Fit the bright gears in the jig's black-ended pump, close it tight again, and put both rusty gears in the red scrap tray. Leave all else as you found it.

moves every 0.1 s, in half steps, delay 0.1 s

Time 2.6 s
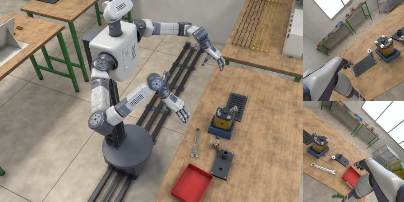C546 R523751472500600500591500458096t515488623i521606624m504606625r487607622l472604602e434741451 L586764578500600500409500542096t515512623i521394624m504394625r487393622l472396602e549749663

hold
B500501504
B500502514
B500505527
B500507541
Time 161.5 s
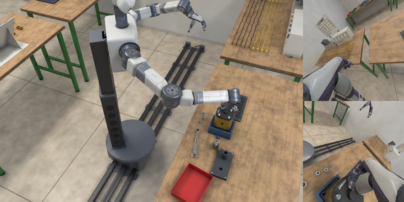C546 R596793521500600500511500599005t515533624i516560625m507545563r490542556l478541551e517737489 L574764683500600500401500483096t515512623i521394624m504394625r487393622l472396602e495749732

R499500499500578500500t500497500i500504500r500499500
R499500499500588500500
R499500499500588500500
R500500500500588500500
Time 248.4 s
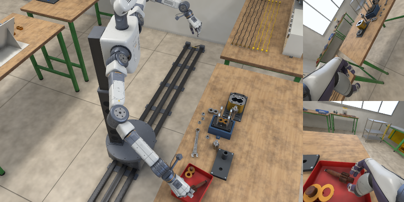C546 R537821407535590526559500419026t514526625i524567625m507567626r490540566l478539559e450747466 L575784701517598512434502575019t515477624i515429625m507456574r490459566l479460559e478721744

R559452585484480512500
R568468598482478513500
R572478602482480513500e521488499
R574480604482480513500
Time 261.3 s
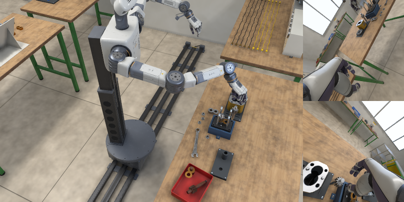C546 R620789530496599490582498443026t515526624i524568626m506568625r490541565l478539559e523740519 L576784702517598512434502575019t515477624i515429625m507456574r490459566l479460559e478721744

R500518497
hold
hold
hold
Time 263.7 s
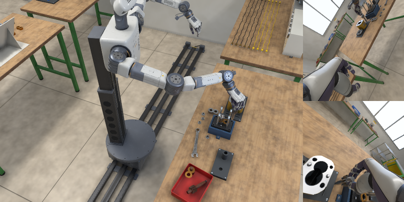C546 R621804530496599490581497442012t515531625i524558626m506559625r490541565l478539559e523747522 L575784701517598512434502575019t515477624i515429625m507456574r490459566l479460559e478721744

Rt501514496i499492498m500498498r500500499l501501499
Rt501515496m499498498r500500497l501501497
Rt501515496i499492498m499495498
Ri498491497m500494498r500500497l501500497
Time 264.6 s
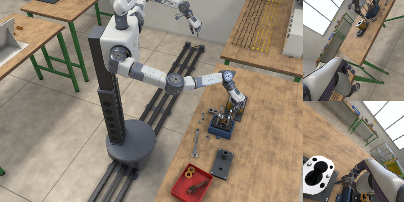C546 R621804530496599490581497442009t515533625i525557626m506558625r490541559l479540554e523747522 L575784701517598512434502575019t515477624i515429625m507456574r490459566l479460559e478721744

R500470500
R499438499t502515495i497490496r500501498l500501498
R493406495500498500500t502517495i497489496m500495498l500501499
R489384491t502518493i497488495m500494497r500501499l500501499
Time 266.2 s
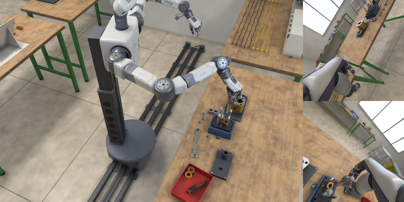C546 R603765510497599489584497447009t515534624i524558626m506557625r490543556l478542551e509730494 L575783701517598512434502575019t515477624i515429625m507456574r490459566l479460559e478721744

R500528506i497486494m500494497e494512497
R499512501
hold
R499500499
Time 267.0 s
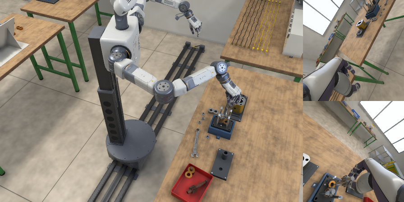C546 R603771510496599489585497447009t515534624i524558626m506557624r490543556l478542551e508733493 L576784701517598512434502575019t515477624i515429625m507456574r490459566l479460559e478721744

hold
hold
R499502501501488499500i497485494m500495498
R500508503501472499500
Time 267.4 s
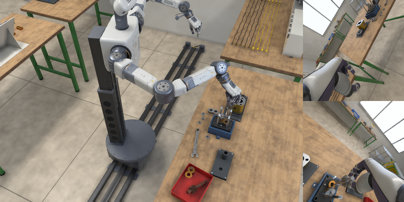C546 R603771510496599489585497447009t515534624i524557626m506557624r490543556l478542551e508733493 L575784701517598512434502575019t515477624i515429625m507456574r490459566l479460559e478721744

R501518501500454500500
R503522500500444500500
R501528499500450500500
R500530500501464499500
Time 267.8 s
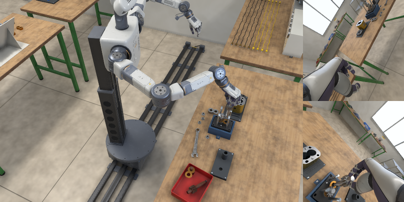C546 R604775510500599489597498476008t515534624i525557626m506557625r490543556l478542551e504735489 L575784701517598512434502575019t515477624i515429625m507456574r490459566l479460559e478721744

R500538503501480499500
R499544501e493516495
R494548500500500497500e492514494
R492546497502502493500
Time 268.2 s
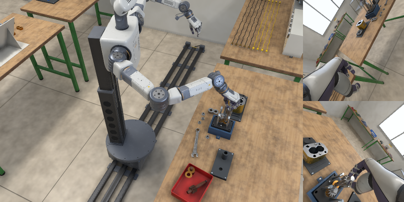C546 R604783510501599489599497488008t515534624i525557626m506557625r490543556l478542551e502739487 L575784701517598512434502575019t515477624i515429625m507456574r490459566l479460559e478721744

R493542498
R494536497502500496500
R497520500
Rt504518494i496485494
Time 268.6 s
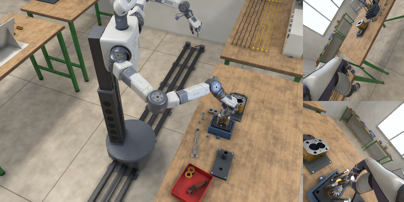C546 R603791510505599490599494487008t515534624i525557626m506557625r490543556l478542551e500743486 L575783701517598512434502575019t515477624i515429625m507456574r490459566l479460559e478721744

hold
hold
hold
hold
hold
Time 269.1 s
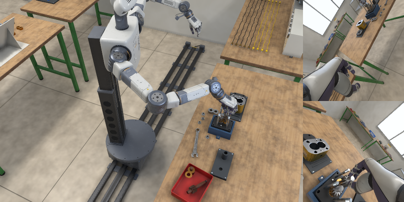C546 R603792510505599490599494487009t515534624i524557626m506557625r490543556l478542551e499744486 L575784701517598512434502575019t515477624i515429625m507456574r490459566l479460559e478721744

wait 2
R499498501
R499502501
R499508501
R500510500
R500510500
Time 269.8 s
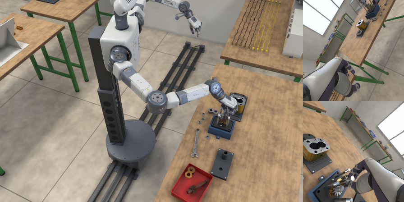C546 R603793510505599490599494487009t515534624i524557626m506557625r490543556l478542551e499744486 L575784701517598512434502575019t515477624i515429625m507456574r490459566l479460559e478721744

R499510501
R499510501
R499510501
R499508501
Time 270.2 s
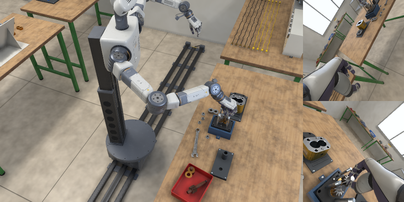C546 R603796510505599490599494487009t515534624i524557626m506557625r490543556l478542551e499745486 L576784701517598512434502575019t515477624i515429625m507456574r490459566l479460559e478721744

R499508501
R499510501
R499510501
R499510501t505518494m500496499
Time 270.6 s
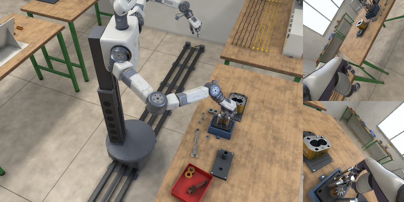C546 R603798510505599490599494487009t515534624i524557626m506557625r490543556l478542551e499746486 L575784701517598512434502575019t515477624i515429625m507456574r490459566l479460559e478721744

R499510501
R500510503
hold
R500500503
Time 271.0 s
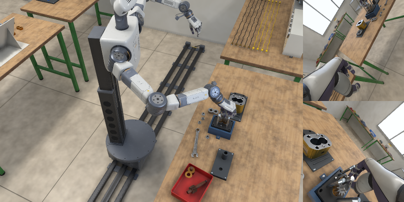C546 R603801510505599490599494487009t516534625i524558626m506557625r490543556l478542551e499748486 L575784701517598512434502575019t515477624i515429625m507456574r490459566l479460559e478721744

hold
hold
Rt504517494i497485494m500496498
R500500503t502508498i498493498m500498499
Rt500499500i500501500m500501500
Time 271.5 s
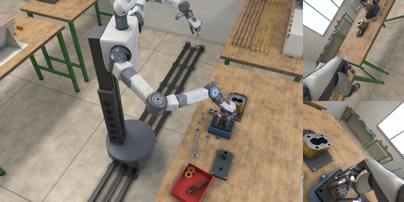C546 R603801510505599491599494487009t516534625i524558626m506557625r490543556l478542551e499748487 L575784701517598512434502575019t515477624i515429625m507456574r490459566l479460559e478721744

Rt500498500i500502500m500502500
R497498503t500496500i500504500m500504500
hold
hold
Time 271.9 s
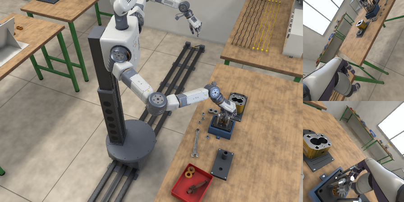C546 R603801510505599491599494487013t515532625i524560626m506559625r490543556l478542551e499748487 L575784701517598512434502575019t515477624i515429625m507456574r490459566l479460559e478721744

Rt500497500i500501499m500501500
Rt501496500
R499484501
R500460500i500501500
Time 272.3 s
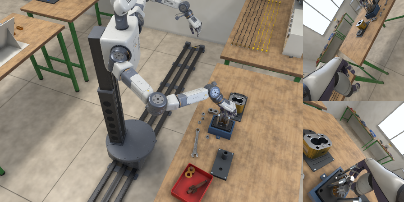C546 R603801510505599490599494487017t515530624i524563625m506562625r490543556l478542551e499748487 L575784701517598512434502575019t515477624i515429625m507456574r490459566l479460559e478721744

R500440500t501496501
R499434499t500500501
R499448499t500502500i500501500r500499502l500499501e500472494
R500466497t499504500l500498504
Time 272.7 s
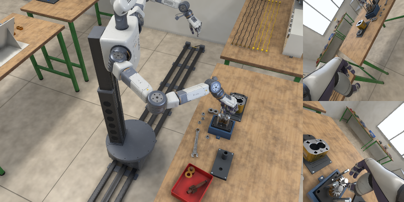C546 R603791510505599490599494487021t516527625i524563625m506562625r490543556l478542551e499744486 L575784701517598512434502575019t515477624i515429625m507456574r490459566l479460559e478721744

R501486499i499500500r500498506l501497504
R501496499i500499500m500501500r500499504l501499505
Ri500499500
Rr500500502l500501503
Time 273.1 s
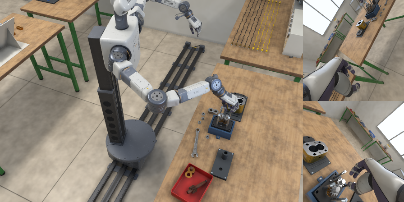C546 R603787510505599490599494487018t515530625i524564625m506562625r490541561l478539556e499741485 L575784701517598512434502575019t515477624i515429625m507456574r490459566l479460559e478721744

Rl500500502
Rr500500502
Rr500500502l501500501
Rr500500502
hold
Rr500500501
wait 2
Rt500495501i500507502m500496497
Rt499481502i497522503m499484484
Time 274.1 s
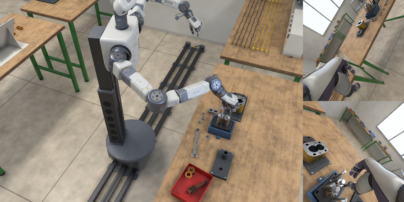C546 R603787510505599490599494487018t515530625i524563625m506563625r490541566l479540559e499741485 L575784701517598512434502575019t515477624i515429625m507456574r490459566l479460559e478721744

Rt500467500i496533500m499480466
Rt500465497i493532496m500489460
Rt501476496i494520495m501496471
hold
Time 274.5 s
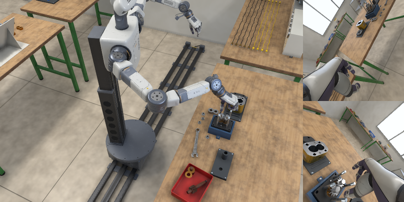C546 R603787510505599490599494487055t515500626i520597627m505543590r490541566l479540559e499741485 L575784701517598512434502575019t515477624i515429625m507456574r490459566l479460559e478721744

Rt500496499i498503499m501500494
hold
Rm500501498
Rt500502501i500495502
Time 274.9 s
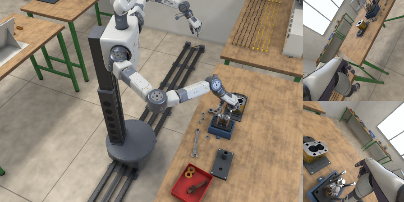C546 R603787510505599490599494487072t515488623i515606623m506544575r490541566l479540559e499741485 L575784701517598512434502575019t515477624i515429625m507456574r490459566l479460559e478721744

R488500487500502500500t500512502i500483502
R473500468500504500500t500512501
R454500439499510501500t500512501i500489500
R440500420499512501500t500507500i500491499
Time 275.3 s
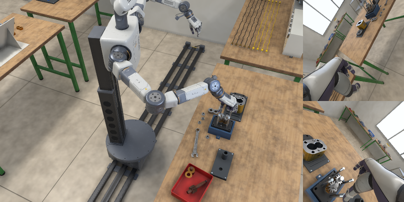C546 R601787507505599490599494486056t515496624i515591626m506544575r490541566l479540559e497741483 L576784701517598512434502575019t515477624i515429625m507456574r490459566l479460559e478721744

R430500409499514501500i500489500
R429500408500514503500t500503498i500489500
R427498406498514504500t500509499i500489500e428484460
R429500408497514503500t500511500i500495500e426482464
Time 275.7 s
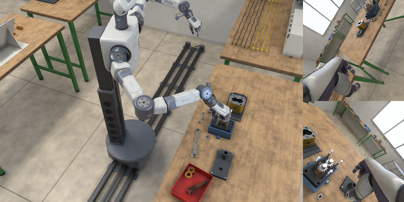C546 R588787490503599489597494477042t515504625i515578626m506544575r490541566l479540559e483741475 L575783701517598512434503575019t515477624i515429625m507456574r490459566l479460559e478721744

R429498408497516503500t500512500i500496500
R427500406497516503500t500511500
R427504406498514504500t500501500i500496500m500500499
R427512406499514501500t500499500i500499500m500500499
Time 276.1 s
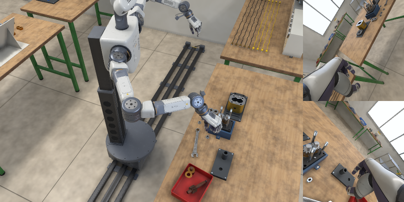C546 R571787469500599486594496466023t515520624i515572626m506544574r490541566l479540559e469738468 L575784701517598512434503575019t515477624i515429625m507456574r490459566l479460559e478721744

R432522411499516501500t500501500i500498500
R433536412497516503500t500508499i500494499m500500499r500500499l500500499
R437550417498516504500t500501500i499500500m500500501r500500501l500499500
R440562420497514503500t500502500
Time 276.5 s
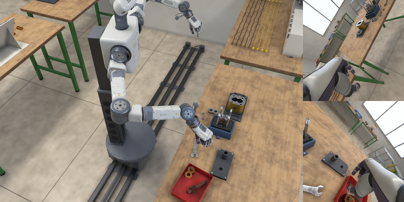C546 R558792452497599486590497457018t515522624i515567625m506544573r490541565l479539559e456736465 L575784701517598512434503575019t515477624i515429625m507456574r490459566l479460559e478721744

R444570424497514503500l500500501
R445574428497514503500
R453564440499514501500i500501500
R464550455499510501500
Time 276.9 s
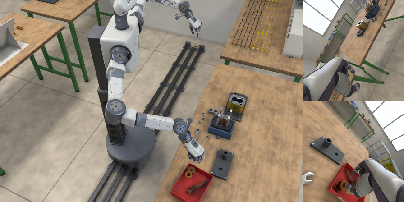C546 R546806437493599485585498448019t515522624i515570626m506544574r490541567l479539560e449737465 L575784701517598512434502575019t515477624i515429625m507456574r490459566l479460559e478721744

R479532471499506501500
R488518484
R495508491500502500500
hold
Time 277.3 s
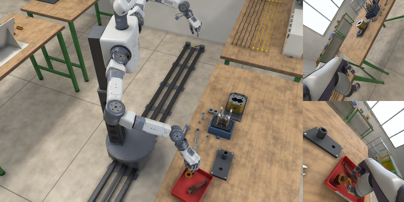C546 R542811431492598485583498445020t515523624i515571626m506544575r490541567l479539560e448738465 L575784701517598512434502575019t515477624i515429625m507456574r490459566l479460559e478721744

hold
R500500500
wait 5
R500502500
hold
hold
hold
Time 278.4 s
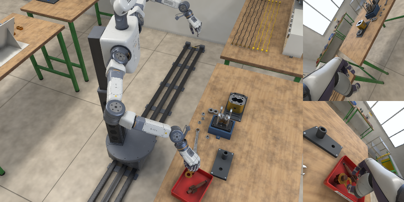C546 R542812431492599485583498444020t515523624i515571626m506544575r490541567l479539560e448738465 L575784701517598512434502575019t515477624i515429625m507456574r490459566l479460559e478721744

R500512500
R499526499500498500500
R500538497
R501538499
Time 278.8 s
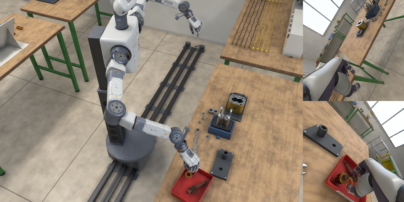C546 R542815431492599485584498445020t515523624i515571626m506544575r490541567l479539560e448739465 L575784701517598512434502575019t515477624i515429625m507456574r490459566l479460559e478721744

R501536501
R500528500e514502501
R500516500e508498500
hold
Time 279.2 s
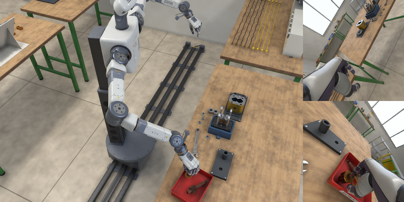C546 R542821431492599485584498445020t515523624i515571626m506544575r490541567l479539560e450740465 L575784701517598512434502575019t515477624i515429625m507456574r490459566l479460559e478721744

hold
Rt500505500i500494500
hold
Ri500494500
Rt500504500i500494500
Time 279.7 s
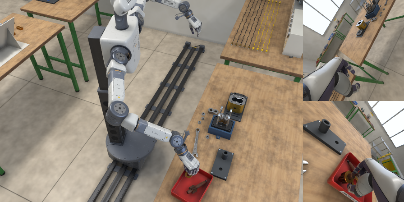C546 R542822431492599485584498445016t515525624i515568626m506544574r490541567l479539560e451740465 L575784701517598512434502575019t515477624i515429625m507456574r490459566l479460559e478721744

Rt500502500i500496499r500500499
Rt500504499i501494498m500500497r500500497l500500498
hold
Rt501507499i501493499m500500497r500500497l501500497
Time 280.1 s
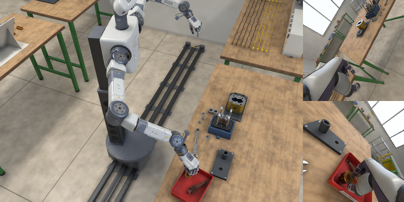C546 R542822431492599485584498445012t515527625i515565626m506544574r490541565l479539559e451740465 L575784701517598512434502575019t515477624i515429625m507456574r490459566l479460559e478721744

Ri501494499m500500497r500500497
Rm500500497l500501498
hold
hold
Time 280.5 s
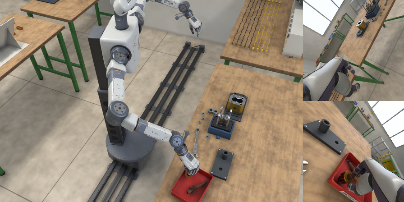C546 R542822431492599485584498445012t515528625i515564626m506544569r491541561l479540556e451740465 L575784701517598512434502575019t515477624i515429625m507456574r490459566l479460559e478721744

Rt500503499i500497499
Rt500499500i499500500m500500501
Rt500498500i500502500
Rt500496500i500504500
Rt500494500i500507500m500500501r500500501l500500501
Rt500497500m500500502r500500502l500500502
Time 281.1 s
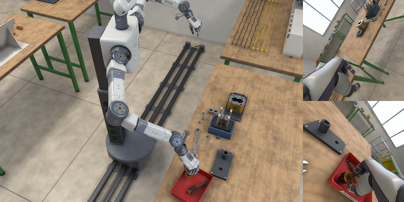C546 R542822431492599485584498445017t515524625i515568626m506544570r491541561l479540556e451740465 L575784701517598512434502575019t515477624i515429625m507456574r490459566l479460559e478721744

Ri500502500m500500502
Rm500500502r500500502l500500502
R500490500m500500502r500500502
R500470500
R500454500m500500502r500500502l500499501
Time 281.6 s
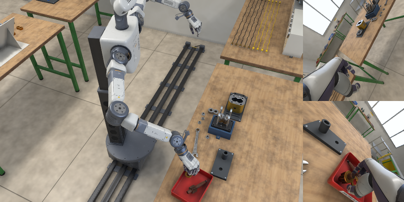C546 R542822431492599485584498445021t515522625i515572626m507544572r491541564l478540558e451740465 L575784701517598512434502575019t515477624i515429625m507456574r490459566l479460559e478721744

R500452500l501499501
R499462499
R500474500
R500488500
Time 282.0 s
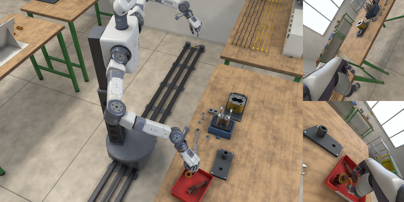C546 R542814431492599485584498445020t515522625i515572626m507544574r491541566l479539559e448737465 L575784701517598512434502575019t515477624i515429625m507456574r490459566l479460559e478721744

hold
hold
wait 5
R500514500
R500528500
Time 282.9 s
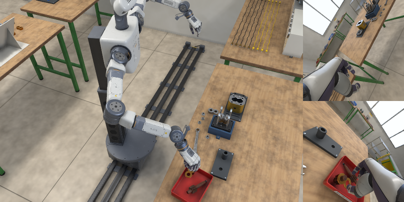C546 R542811431492599485584498445020t515522625i515572626m507544574r491541566l479539559e448737465 L575784701517598512434502575019t515477624i515429625m507456574r490459566l479460559e478721744

R500540500
R499542499
R500538500
R499530499
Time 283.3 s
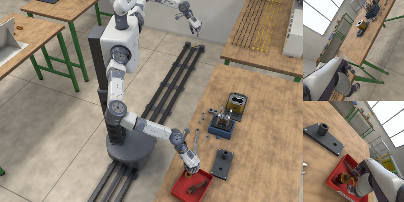C546 R542818431492599485584498445020t515522625i515572626m507544574r491541566l479539559e450739465 L575784701517598512434502575019t515477624i515429625m507456574r490459566l479460559e478721744

R500516500
hold
hold
Rt500506500i500492500
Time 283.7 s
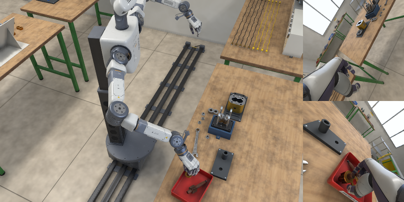C546 R542822431492599485584498445020t515522625i515572626m507544574r491541566l479539559e451740465 L575784701517598512434502575019t515477624i515429625m507456574r490459566l479460559e478721744

hold
Rt500506499i500492499
Rt500501500
Rt501505499i501492498m500500499r499500499
